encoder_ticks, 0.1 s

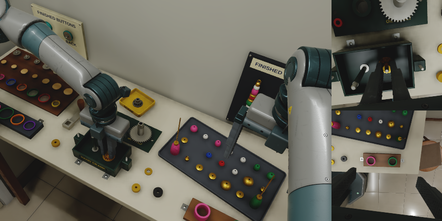R joints 143 58 -115 86 -64 113 -153, 523 -474 292, 0 0 -100, 0 -100 0, 128. L joints 112 6 -102 103 109 -76 100, 490 -80 36, -1 0 -100, 12 -99 0, 15. Torso joints 560. Camera 136 -456 822, 57 32 -76, 55 -83 7
3675,2704,740,3024,1316,3332,310,128,3320,2115,882,3224,3293,1186,3181,15,560

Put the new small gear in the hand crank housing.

3675,2704,740,3024,1316,3332,310,128,3322,2115,880,3228,3289,1188,3186,27,560
